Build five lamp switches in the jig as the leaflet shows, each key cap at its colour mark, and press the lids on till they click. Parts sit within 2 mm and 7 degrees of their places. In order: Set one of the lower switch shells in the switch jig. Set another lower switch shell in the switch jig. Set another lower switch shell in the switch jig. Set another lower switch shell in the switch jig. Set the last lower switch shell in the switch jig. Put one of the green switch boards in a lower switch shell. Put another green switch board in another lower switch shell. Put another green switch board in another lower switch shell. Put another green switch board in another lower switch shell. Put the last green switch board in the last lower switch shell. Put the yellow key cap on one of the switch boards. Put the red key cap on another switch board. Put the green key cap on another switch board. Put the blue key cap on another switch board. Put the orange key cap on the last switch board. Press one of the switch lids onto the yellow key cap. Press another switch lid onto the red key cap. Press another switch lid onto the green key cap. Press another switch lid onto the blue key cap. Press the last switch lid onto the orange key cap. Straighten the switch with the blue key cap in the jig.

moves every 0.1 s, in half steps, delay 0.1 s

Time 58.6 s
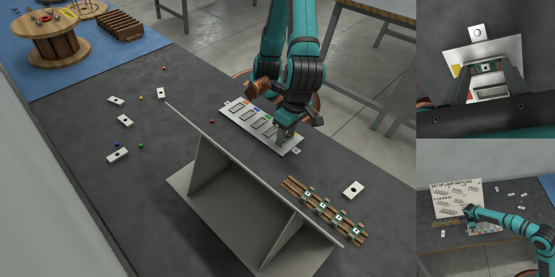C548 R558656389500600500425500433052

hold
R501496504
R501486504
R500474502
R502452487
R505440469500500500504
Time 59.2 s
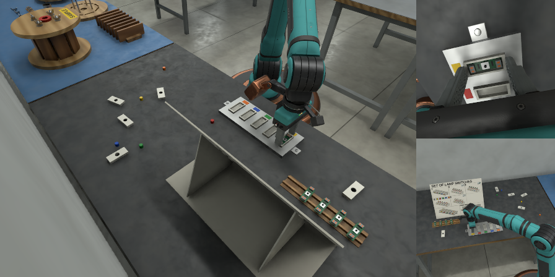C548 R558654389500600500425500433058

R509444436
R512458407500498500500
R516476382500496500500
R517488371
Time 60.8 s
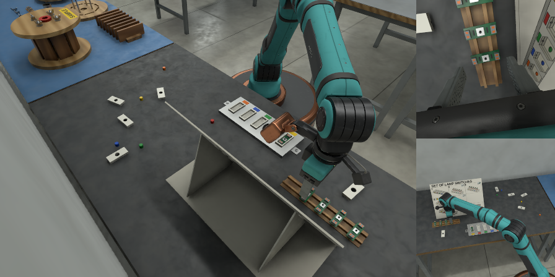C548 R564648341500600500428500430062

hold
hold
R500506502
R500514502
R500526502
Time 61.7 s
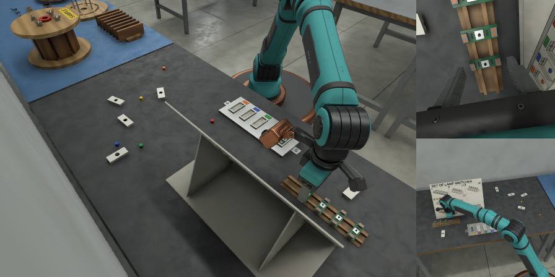C548 R564654341500600500428500430062

R500510502
hold
hold
hold
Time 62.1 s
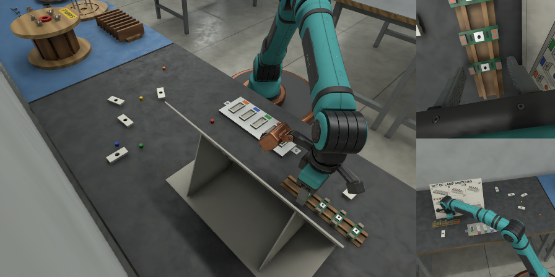C548 R564656341500600500429500430062

R500496502500500500480
hold
hold
hold
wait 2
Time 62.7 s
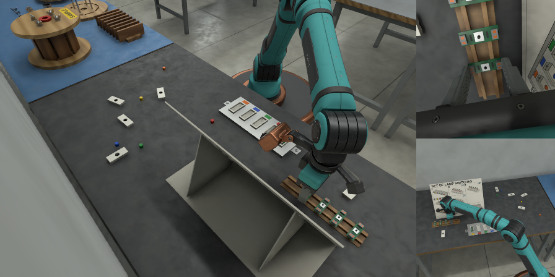C548 R564656341500600500429500430047

R501484504
R501470506
R497448517
R494434534500502502500
R483436568501502504500
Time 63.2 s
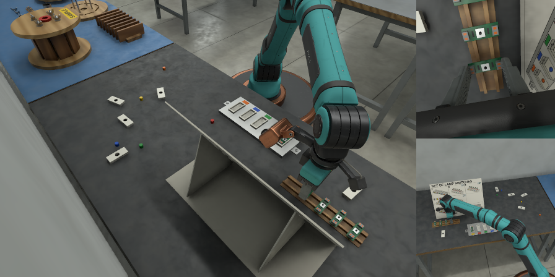C548 R564652342500600500429500430047

R477448601501504506500
R469470625
R466484636503504506500
R465494640503504506500
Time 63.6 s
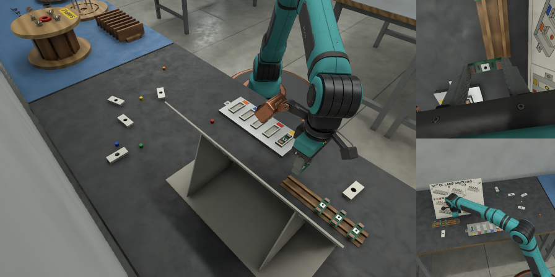C548 R560644357498600500428499431047

R465496640503504508500
R465496640503504508500
R465498638503502508500
R467506629505502505500
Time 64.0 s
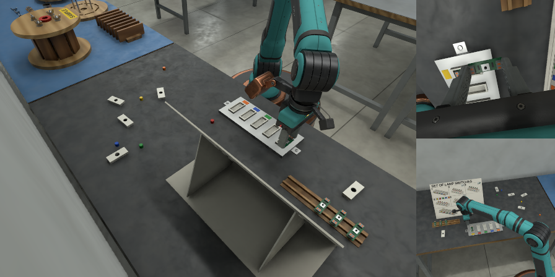C548 R554644379494600502426497432047

R471516615503502506500
R478528585
R487536557503502504500
R493534532
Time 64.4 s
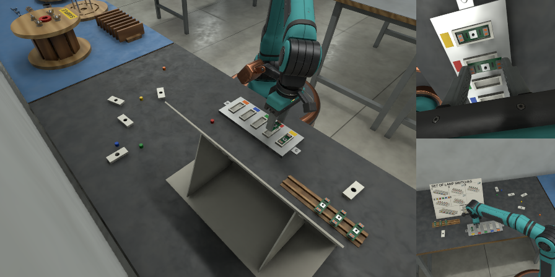C548 R549648397492600503426496433047

R498528514
hold
hold
R500500502
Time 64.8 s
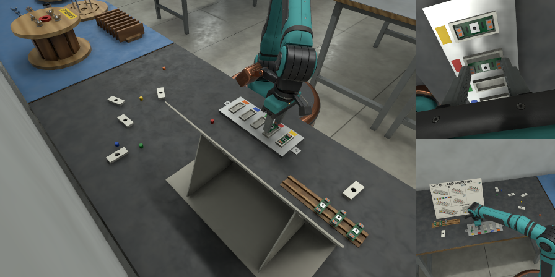C548 R549652399491600504425496433047

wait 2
R500504502
R500508502
R500510502
R502508502
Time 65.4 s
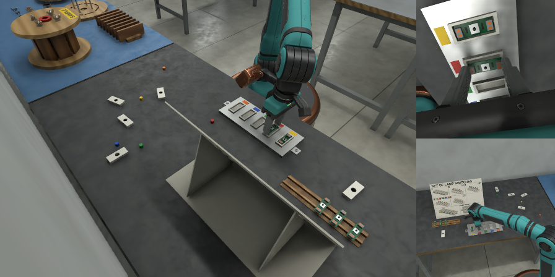C548 R549653399491600504425496433047

R505504503
hold
R505502503497500492500
R502504502494500487500
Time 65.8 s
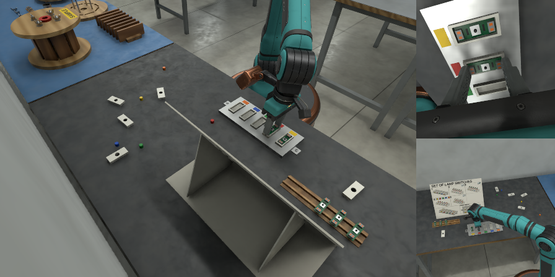C548 R550654399491600504425496434047

R500504502491500485500
R498504502494500487500
R498502502
hold
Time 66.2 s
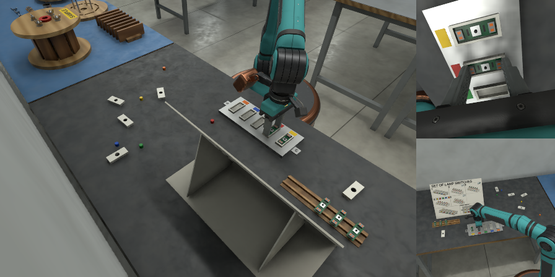C548 R550655399499600501425500434047

hold
hold
R500498502500500500511
hold
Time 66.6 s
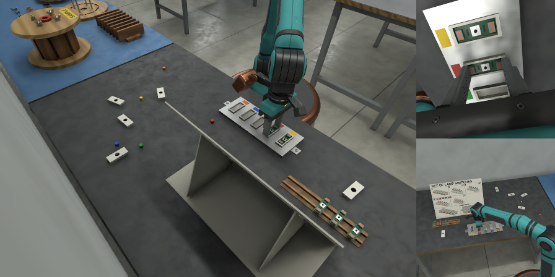C548 R550656399500600500425500433047

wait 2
R500492502
R501480504
R504462497
R508442485
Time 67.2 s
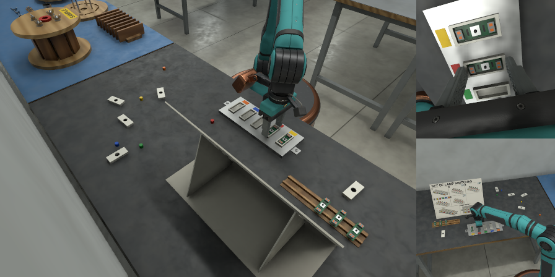C548 R549654399500600501425500433058

R515436457498500500504
R526446425
R535462397
R541480381
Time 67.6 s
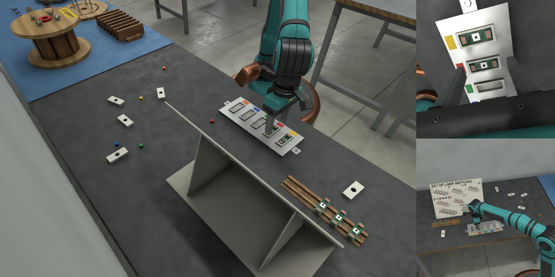C548 R551646394500600500425500434062

R542490375
R544494375500498498500
R543496373
R543498373
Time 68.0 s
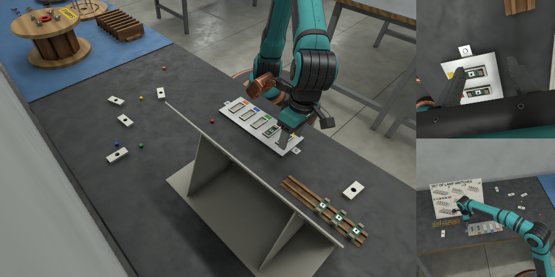C548 R558644374500600500425500433062

R545498373
R544498375498500500500
R542498379
R540500388
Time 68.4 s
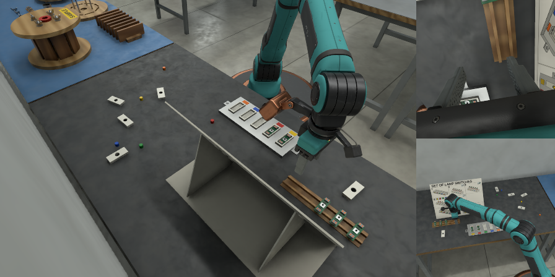C548 R566644350500600501426500433062

R533506405
R526514427
R518518452
R510518476
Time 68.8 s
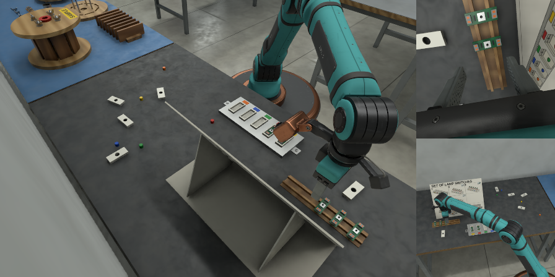C548 R571645336500600501426500433062

R505514491
hold
hold
hold
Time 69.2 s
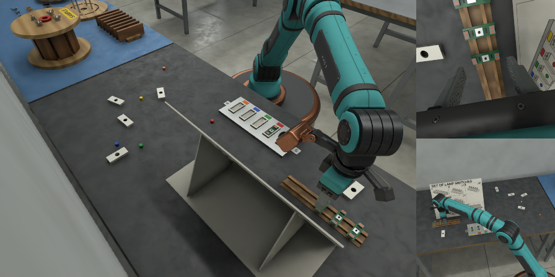C548 R572648332500600500426500433062

hold
R500506502500498500500
R500514502
R498526502
R498530502
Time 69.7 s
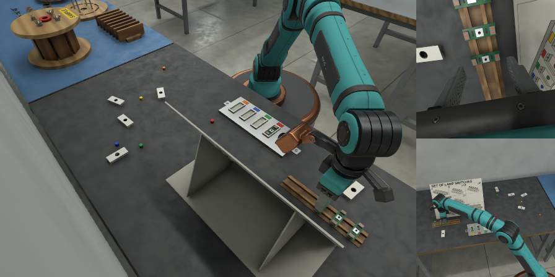C548 R572649332500600500426500432062

R499530504
R501526504
R503518504
R502510502
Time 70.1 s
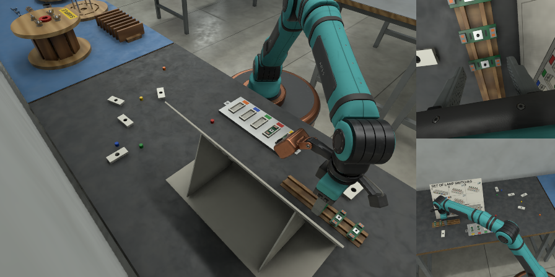C548 R572654333500600500426500432062

hold
hold
R500496502500500500480
hold
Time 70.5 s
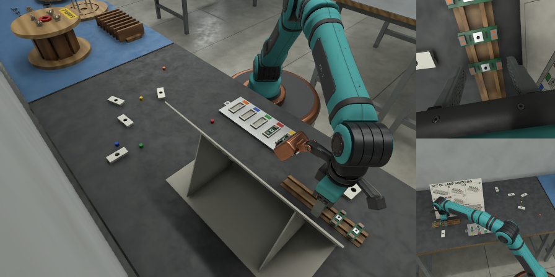C548 R572656332500600500426500432062

hold
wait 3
R500484502
R499470504
R494448515
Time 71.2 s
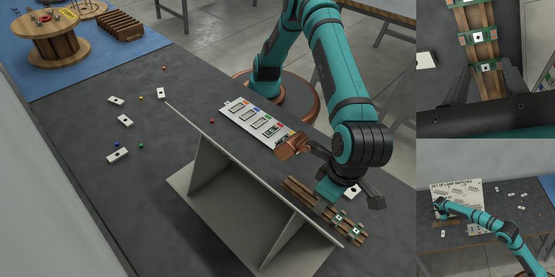C548 R572656332500600500426500432047

R487434533
R475434565500500502500
R464444595501500504500
R455464619
